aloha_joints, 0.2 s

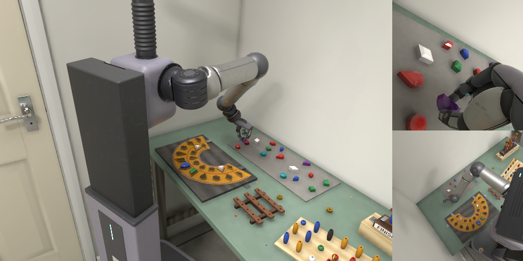R joints 98 15 38 93 67 68 -33, 503 -120 825, 1 1 -100, 54 -84 0, 5, tips 13 27 104, 14 50 105, 5 38 53, -9 36 47. Torso joints 832. Base. Camera -570 -684 1527, 69 54 -49, 62 -78 1
[1.713, 0.270, 0.666, 1.624, 1.168, 1.186, -0.581, 0.06, 0.013, 0.027, 0.104, 0.014, 0.050, 0.105, 0.005, 0.038, 0.053, -0.009, 0.036, 0.047, 0.832, 0.000, 0.000, 0.000]

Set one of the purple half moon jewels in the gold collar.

[1.598, 0.130, 0.811, 1.377, 1.501, 1.436, -0.343, 0.00, 0.014, 0.037, 0.100, 0.015, 0.040, 0.101, 0.005, 0.038, 0.053, -0.008, 0.036, 0.047, 0.832, 0.000, 0.000, 0.000]
